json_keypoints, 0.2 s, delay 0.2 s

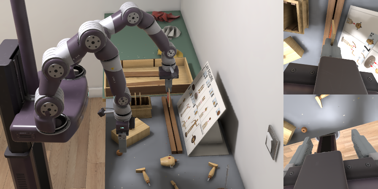R 325 -130 1005, 0 0 -100, 0 -100 0, 94. L 509 340 958, 2 1 -100, 99 12 2, 4. Base. Camera 481 -1432 2114, -5 83 -56, 100 5 -2
{"right": {"points": [325.3, -129.6, 1125.1, 325.0, -72.7, 1005.1, 325.0, -186.7, 1005.2]}, "left": {"points": [506.6, 338.0, 1078.0, 520.4, 341.0, 958.2, 496.8, 338.2, 957.8]}, "base": [0.0, 0.0, 0.000]}

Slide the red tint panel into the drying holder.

{"right": {"points": [325.3, -129.6, 1125.2, 325.0, -72.6, 1005.2, 325.0, -186.6, 1005.2]}, "left": {"points": [449.2, 335.3, 1135.8, 459.7, 342.8, 1016.1, 439.8, 340.5, 1015.9]}, "base": [0.0, 0.1, 0.000]}
